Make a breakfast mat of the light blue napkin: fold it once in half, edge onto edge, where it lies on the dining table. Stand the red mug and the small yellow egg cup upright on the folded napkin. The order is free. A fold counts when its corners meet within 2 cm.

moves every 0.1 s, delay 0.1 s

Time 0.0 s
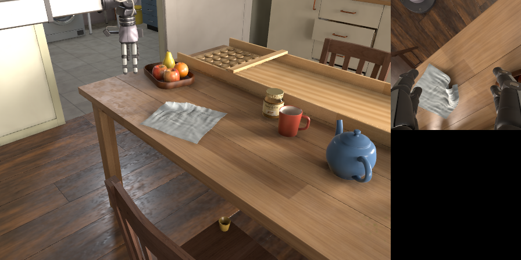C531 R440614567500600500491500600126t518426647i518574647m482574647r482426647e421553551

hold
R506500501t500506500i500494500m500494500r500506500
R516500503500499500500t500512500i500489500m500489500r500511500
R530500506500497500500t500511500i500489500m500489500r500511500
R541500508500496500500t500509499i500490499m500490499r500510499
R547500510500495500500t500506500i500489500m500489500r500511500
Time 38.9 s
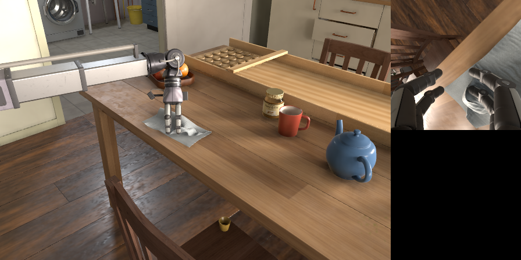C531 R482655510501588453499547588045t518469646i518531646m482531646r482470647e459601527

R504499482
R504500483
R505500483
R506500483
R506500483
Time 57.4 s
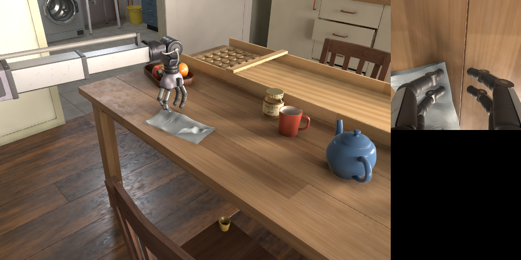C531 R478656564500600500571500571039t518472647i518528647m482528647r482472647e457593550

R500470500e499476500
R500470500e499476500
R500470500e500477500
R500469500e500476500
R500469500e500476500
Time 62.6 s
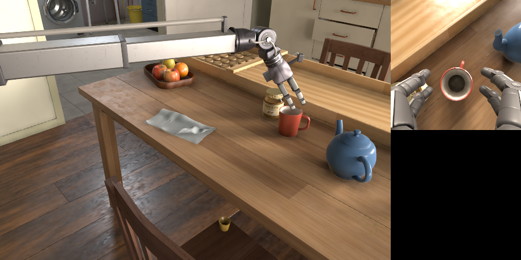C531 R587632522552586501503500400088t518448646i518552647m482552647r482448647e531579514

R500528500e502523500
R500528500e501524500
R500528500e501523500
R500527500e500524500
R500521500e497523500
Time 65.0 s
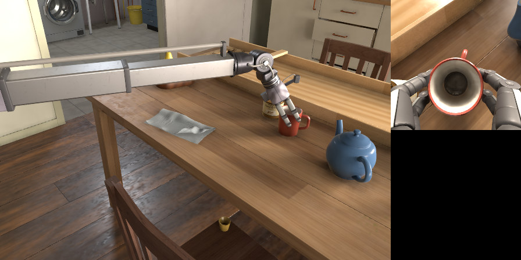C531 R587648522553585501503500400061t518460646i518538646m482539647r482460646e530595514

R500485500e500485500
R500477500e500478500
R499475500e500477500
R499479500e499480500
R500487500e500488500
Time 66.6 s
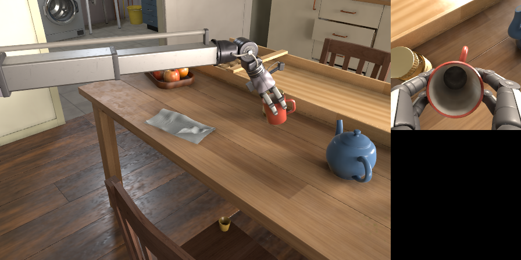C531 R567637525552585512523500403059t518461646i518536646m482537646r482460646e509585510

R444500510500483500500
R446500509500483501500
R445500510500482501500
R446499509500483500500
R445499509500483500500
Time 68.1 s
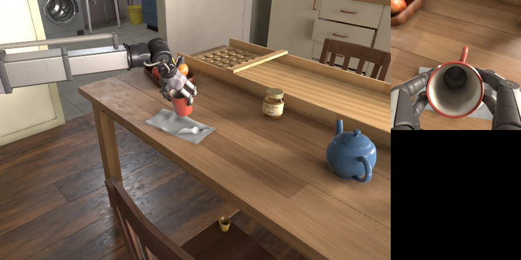C531 R483637541522585548591500458059t518461646i518536646m482537646r482460646e444585502

R468499506500490500500
R478500504500492500500
R488500502
hold
R500499500500500501500
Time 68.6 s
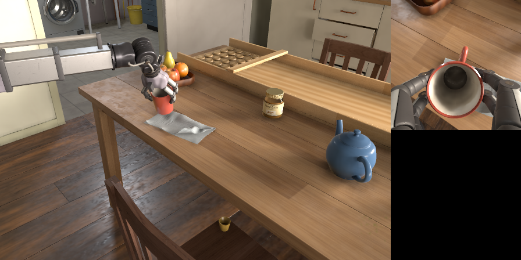C531 R470637543516585551596499471059t518461646i518536646m482537646r482460646e437585502

hold
hold
R500501499
R500506499e499507499
R500513499e499515499
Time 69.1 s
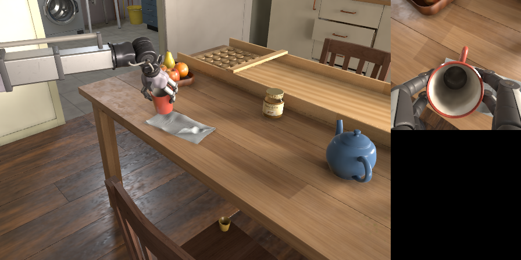C531 R470637543515585551596500471059t518461646i518536646m482537646r482460646e438586502

R500520500e500520500
R500523500e499522500
R500520500e499521499
R500512500e499513499
Re499504500
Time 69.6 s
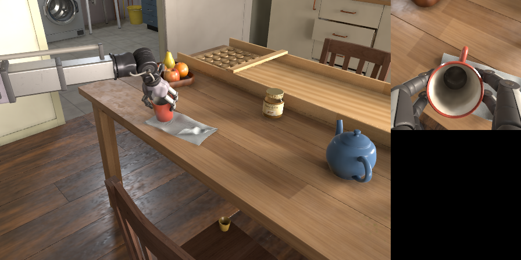C531 R470647543515585551596500471059t519461646i518536646m482537646r482460646e438595502

R500501499i501464489m501461488r501542487
R501501500500500500500
Ri501464488m501461487r501543486
Rt499520496i501467490m501465490r501539489
R500502500t500509499i501484498m501483498r501519498
Rt500499500i500500501m500500501r500500501
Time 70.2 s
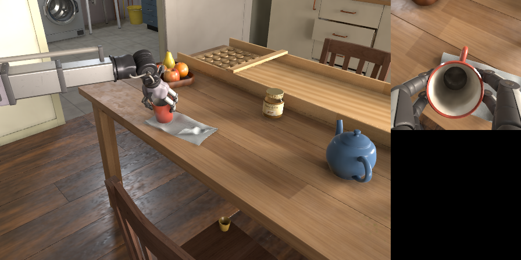C531 R470647543515585551596500471059t519461646i518536646m482537646r482460646e438595502

Ri500501500m500501500r500499500
Rt500499500i500501500m500501500r500499500
Rt500499500i500501500m500502500r500499500
Rt500497500i500503500m500503500r500497500
Rt500491500i500512500m500510500r500490500
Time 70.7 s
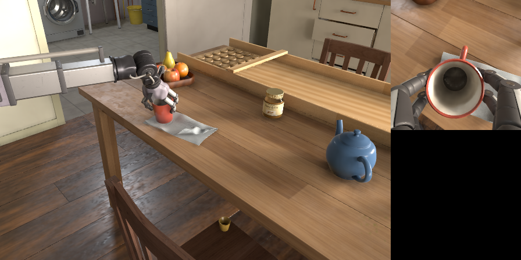C531 R470648543515585551596500471066t519458646i518539647m482540646r482457646e438595502

Rt499490500i500513499m500509500r500493500
Rt499494500i500509499r500497500
Rt500499500i500502500
Rt500502500i500499500
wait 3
R500497500e500497500
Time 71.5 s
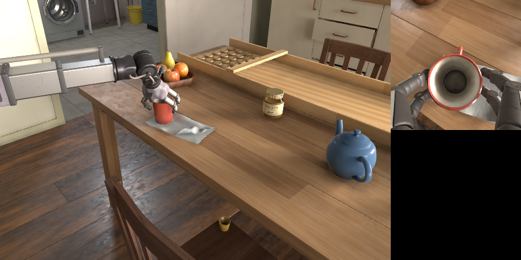C531 R470647543515585551596500471084t518450646i518550646m482549646r482451647e438595502

R500490500e500490500
R500482500e500482500
R500475500e500478498
R500470500e499477496
R500471500e499477497
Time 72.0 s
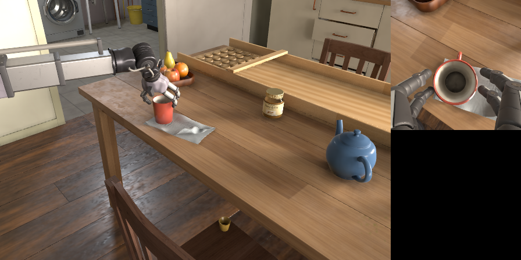C531 R470638543516584552596500471084t518450646i518550646m482549646r482451647e437587502

R500472500e500477499
R500473500e500477500
R500474500e500477500
R500478500e501476503
R500486500e501484503
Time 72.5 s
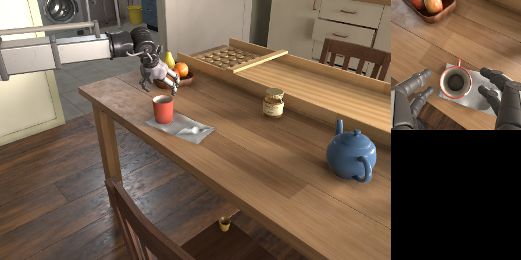C531 R470626543515584551596500471084t518450646i518550646m482549646r482451647e438574502

hold
hold
R501502499499501501500i500498500m500499500
R505506495496508505500t500506500i500493500m500493500r500506500
R510511489492516510500t500512500i500487500m500488500r500512500
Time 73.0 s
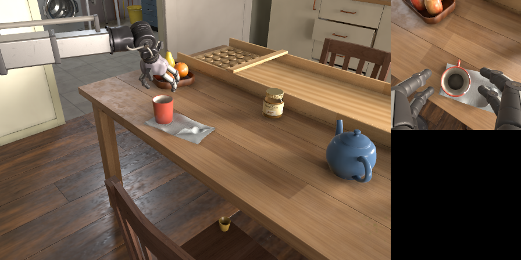C531 R471626542515586548595502467080t518452646i518548646m482547646r482452647e439573503

R514514485489523514500i500487500m500488500r500512500
R517515483487527515500t500507500i500488500m500489500r500512500
R518513481485530514500t500504500i500495500m500495500r500505500
R517511481484531512500t500504500i500496500m500496500r500505500
R517508481483532510500t500504500
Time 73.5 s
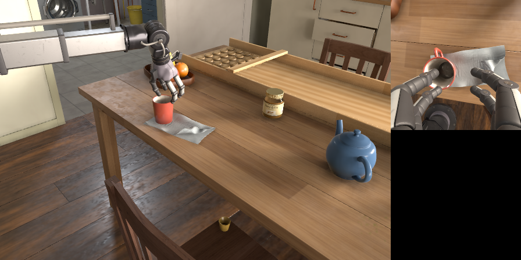C531 R479632532509597521567509426053t518464646i518534646m482534646r482466647e450573510

R517506482484532508500i500495500m500495500r500505500
R517503482483532505500t500512498i500482496m500482496r500518496
R517501482483531503500t500503500i500497500m500496500r500504500
R515499484485528502500t500498501i500505501m500505501r500495501
R512498487488522501500t500495501
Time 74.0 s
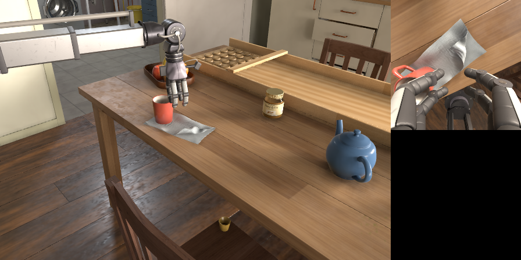C531 R487634522503599489519489402040t518470646i518527646m482526646r482474646e463573519

R506497493493512500500
R502498498
hold
hold
R500501500
R500504500e500505500
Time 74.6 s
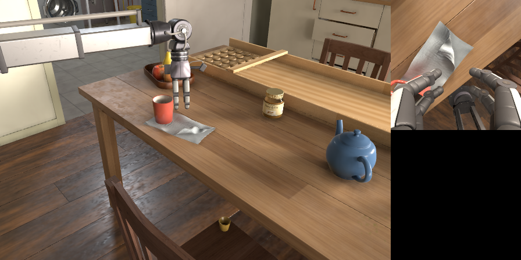C531 R489633520501599483508483402047t518468647i518531646m482532647r482468647e465573521

R500511500e500511500
R500519500e500518500
R500527500e500523499
R500531500e500524498
R500530500e500523499
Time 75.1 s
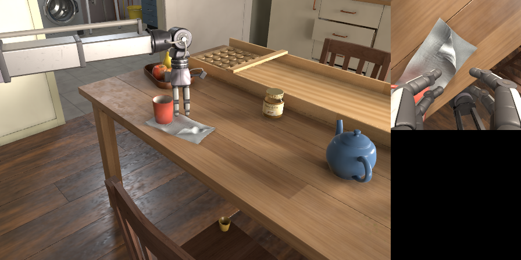C531 R489642520501599484508484402047t518468646i518531646m482532647r482468647e465582520

R500530500e500523500
R500530500e500523500
R500529500e500523500
R500529500e500524501
R500524500e500523502
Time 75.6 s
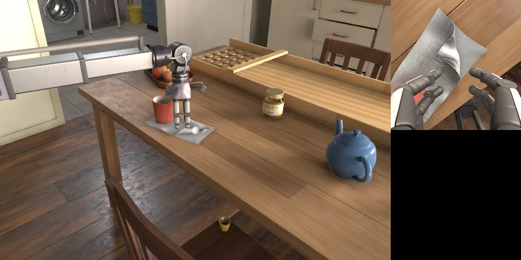C531 R489655520501599484508484402047t518468646i518531646m482532647r482468647e465594520

R500517500e500517502
hold
hold
hold
hold
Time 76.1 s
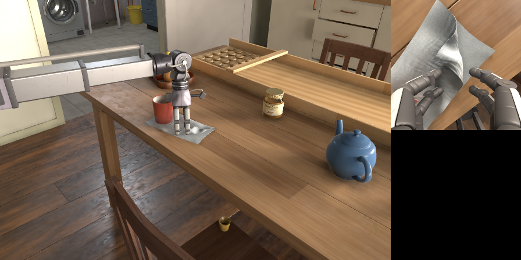C531 R489659520501599483508483402047t518468646i518531646m482532647r482468647e465599521

R500500494
R500500488
R501500484
R503500484
R506500485
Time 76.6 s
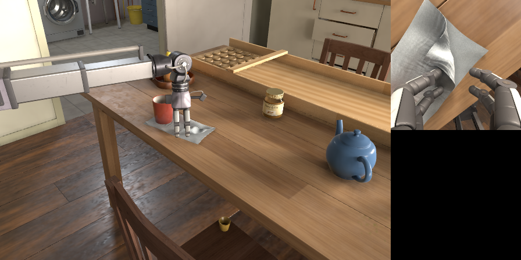C531 R489659515501599483508483402047t518468646i518531646m482532647r482468647e465599515

R508500487
R509500488
R509500487
R509500487
R508500487
